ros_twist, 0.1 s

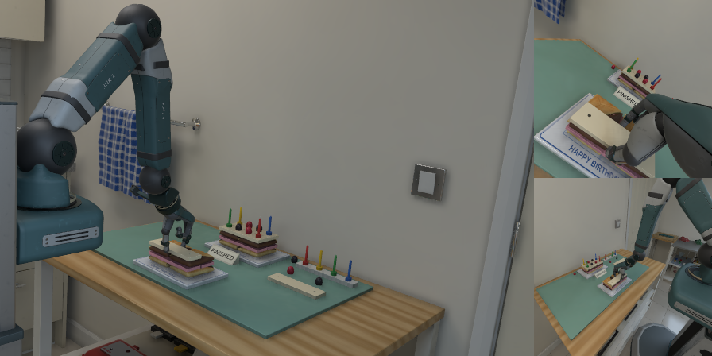R 481 87 86, 0 14 -99, 100 -3 0, 25, tips 15 19 125, 15 74 125, 6 43 66. Base. Camera -469 -996 572, 76 63 -19, 65 -75 10

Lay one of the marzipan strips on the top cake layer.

twist: {linear: {x: 0.000, y: 0.000, z: 0.000}, angular: {x: 0.00, y: 0.00, z: 0.00}}
gripper: {position: 0.009}
thumb: {thumb_x: 0.000, thumb_y: 0.000, thumb_z: 0.000}
index: {index_x: 0.000, index_y: 0.000, index_z: 0.000}
middle: {middle_x: 0.000, middle_y: 0.000, middle_z: 0.000}
cmd_vel: {linear: {x: 0.000, y: 0.000}, angular: {z: 0.00}}
